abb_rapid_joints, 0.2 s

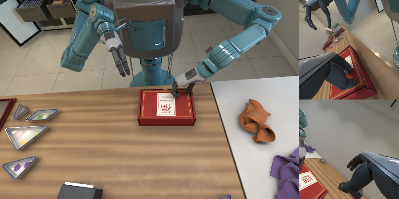R joints 65 25 -42 142 16 -95 52, 512 -64 243, 53 26 -81, 79 18 58, 52, tips 15 14 125, 21 80 125, 4 81 125. L joints 90 51 -76 104 103 -63 -34, 510 148 90, 0 -2 -100, -14 99 -2, 26, tips 15 -27 124, 21 -68 126, 4 -68 125. Torso joints 187. Base. Camera 885 45 633, -53 -6 -84, 0 100 -7
T_ROB_R: MoveAbsJ [65.3,25.1,-41.7,141.7,16.2,-95.4,52.1], vmax, fine, tool0;
T_ROB_R: g_MoveTo 51.8;
T_ROB_R: Set_thumb [15.1,13.5,124.7];
T_ROB_R: Set_index [20.7,80.1,125.3];
T_ROB_R: Set_middle [3.8,80.6,125.1];
T_ROB_L: MoveAbsJ [90.4,50.7,-76.0,103.6,102.9,-62.8,-34.4], vmax, fine, tool0;
T_ROB_L: g_MoveTo 26.0;
T_ROB_L: Set_thumb [15.2,-26.7,124.5];
T_ROB_L: Set_index [20.7,-67.8,125.8];
T_ROB_L: Set_middle [4.2,-67.7,125.4];
Set_torso [187.5];
Set_base [0.0,0.0,0.0];

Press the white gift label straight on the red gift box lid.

T_ROB_R: MoveAbsJ [65.4,25.0,-41.6,141.7,16.3,-95.6,52.1], vmax, fine, tool0;
T_ROB_R: g_MoveTo 51.5;
T_ROB_R: Set_thumb [15.2,14.2,124.7];
T_ROB_R: Set_index [20.7,79.4,125.3];
T_ROB_L: MoveAbsJ [92.9,50.9,-76.8,103.8,104.6,-63.3,-33.9], vmax, fine, tool0;
T_ROB_L: g_MoveTo 25.8;
T_ROB_L: Set_thumb [15.2,-26.6,123.8];
T_ROB_L: Set_index [20.7,-67.7,125.8];
T_ROB_L: Set_middle [4.2,-67.6,125.4];
Set_base [0.0,-0.1,0.0];
